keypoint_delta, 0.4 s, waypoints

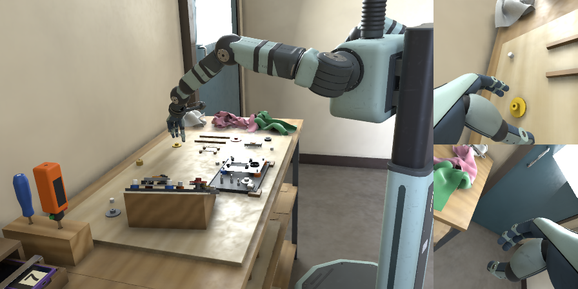R 491 326 1657, 0 100 0, -74 0 68, 27, tips 12 19 104, 20 60 106, 5 59 106, -8 34 55. L -175 474 1386, 4 100 -6, 48 -7 -88, 72, tips 13 3 105, 20 -81 105, 5 -82 105, -8 -34 55. Base. Camera 527, -2 35 94, 100 6 0

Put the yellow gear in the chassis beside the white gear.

R500500500497500503504500497t500500500m500500500r500500500 L488503511505500500495499505t500500500i500500500m500500500r500500500 B500500500
